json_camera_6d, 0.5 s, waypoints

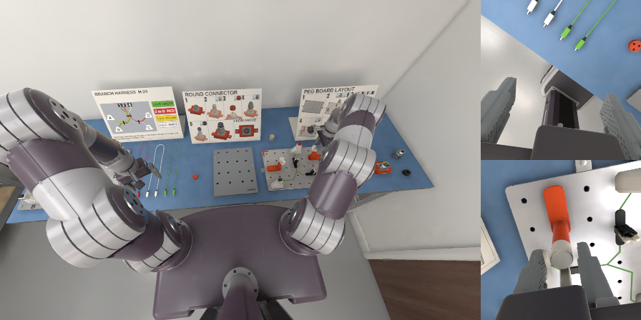R 408 -68 910, 0 49 87, 9 87 -49, 36. L -376 86 697, 0 49 87, 85 -46 26, 94. Base. Camera 877, 0 -49 -87
{"right": {"position": [0.408, -0.068, 0.910], "rotation": [0.996, -0.077, 0.044, 0.088, 0.868, -0.488], "gripper": 0.036}, "left": {"position": [-0.376, 0.086, 0.697], "rotation": [-0.528, -0.741, 0.414, 0.849, -0.461, 0.258], "gripper": 0.094}, "base": [0.000, 0.000, 0.000]}

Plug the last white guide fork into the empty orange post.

{"right": {"position": [0.390, -0.082, 0.815], "rotation": [0.996, -0.076, 0.045, 0.088, 0.867, -0.491], "gripper": 0.058}, "left": {"position": [-0.376, 0.087, 0.697], "rotation": [-0.528, -0.741, 0.414, 0.849, -0.462, 0.256], "gripper": 0.094}, "base": [0.000, 0.001, 0.000]}
